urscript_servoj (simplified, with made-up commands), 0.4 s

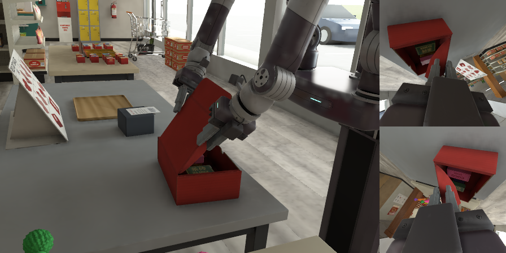R joints 8 14 51 94 94 35 -15, 475 -115 165, 41 52 -75, -87 -4 -50, 17. L joints 10 16 49 95 93 36 -17, 474 127 165, 41 -53 -74, 87 -3 50, 18. Torso joints 759. Base. Camera 716 832 472, -26 -90 -34, -96 26 4
right: servoj([0.1324, 0.2408, 0.8962, 1.6330, 1.6408, 0.6115, -0.2705])
right: rq_move(208)
left: servoj([0.1723, 0.2707, 0.8524, 1.6614, 1.6227, 0.6329, -0.2923])
left: rq_move(207)
set_torso([0.759])
set_base([0.000, 0.000, 0.0000])

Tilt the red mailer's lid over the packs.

right: servoj([0.1243, 0.1199, 1.2745, 1.5436, 2.1092, 0.6924, -0.7347])
right: rq_move(212)
left: servoj([0.1743, 0.1682, 1.2070, 1.5856, 2.0661, 0.7140, -0.7487])
left: rq_move(211)
set_base([0.000, 0.000, -0.0001])
